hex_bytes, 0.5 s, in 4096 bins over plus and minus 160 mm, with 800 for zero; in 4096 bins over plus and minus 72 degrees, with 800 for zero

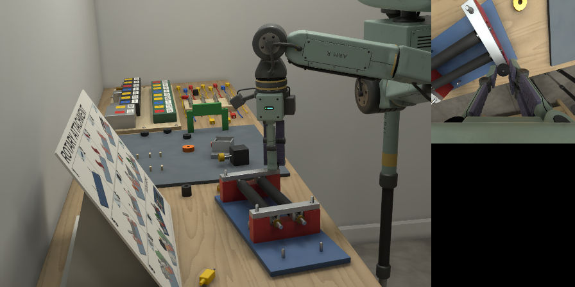R 101 395 1185, 0 100 0, 21 0 98, 23. Base. Camera 483, -1 29 96, 100 5 0

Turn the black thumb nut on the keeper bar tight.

7FA8028027FB809E10E4A800800800
